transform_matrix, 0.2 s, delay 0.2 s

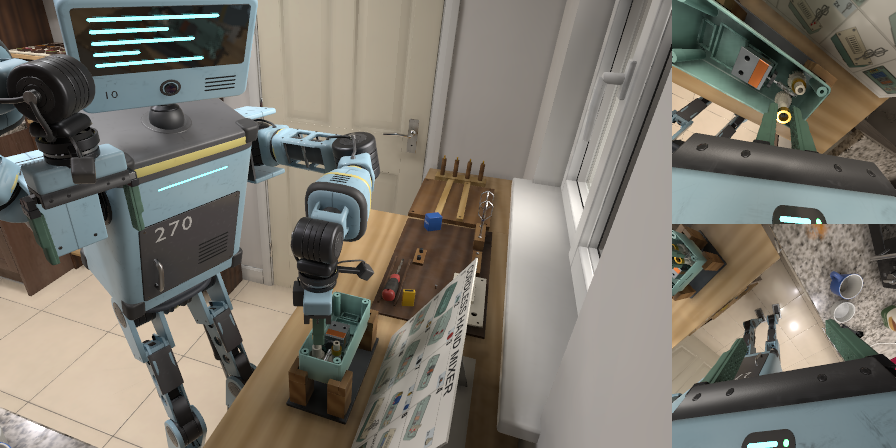R 328 -281 417, 0 0 -100, 0 -100 0, 110. L 504 -8 154, 0 1 -100, 66 -75 -1, 19. Base. Camera 940 -471 760, -56 66 -50, 75 66 2
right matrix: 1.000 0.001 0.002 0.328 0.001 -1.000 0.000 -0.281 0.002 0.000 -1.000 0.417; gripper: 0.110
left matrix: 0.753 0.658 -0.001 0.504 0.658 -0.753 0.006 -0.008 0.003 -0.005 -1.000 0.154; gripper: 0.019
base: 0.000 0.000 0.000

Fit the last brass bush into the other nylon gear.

right matrix: 1.000 0.001 0.002 0.329 0.001 -1.000 0.001 -0.281 0.002 -0.001 -1.000 0.417
left matrix: 0.753 0.659 -0.001 0.504 0.659 -0.753 0.007 -0.007 0.003 -0.006 -1.000 0.150; gripper: 0.000
